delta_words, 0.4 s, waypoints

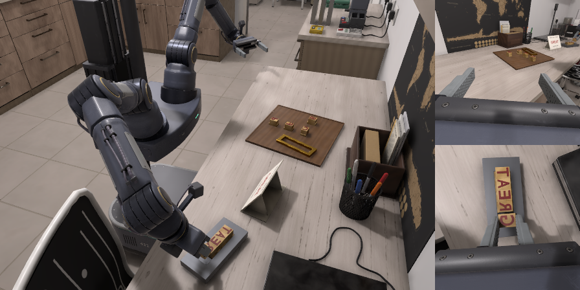R -47 630 449, 36 89 27, 77 -12 -63, 27. L 172 563 1476, 44 7 -89, -90 5 -44, 110. Base. Camera 1450, -1 60 80, 100 1 0

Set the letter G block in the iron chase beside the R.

R right 1 down 5 tipaway 0 close 27 L right 0 tipaway 0 B500500500
